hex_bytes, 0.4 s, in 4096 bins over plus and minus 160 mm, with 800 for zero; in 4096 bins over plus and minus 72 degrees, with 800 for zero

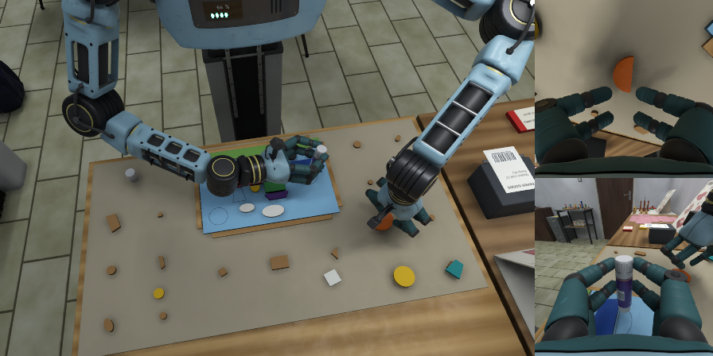R 98 703 467, 93 17 33, 33 0 -94, 16, tips 18 -16 131, 19 17 130, -19 17 131, -19 -16 130. L 268 772 357, 14 98 13, -64 -1 76, 25, tips 19 21 109, 19 -21 109, -19 -21 109, -19 20 109. Base. Camera 805, -2 86 50, 100 2 0

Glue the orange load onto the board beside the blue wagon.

7FA8067F9800800800FCC8008008008008008008008008008008008008097FD801800800800C79800800800800800800800800800800800800800800800
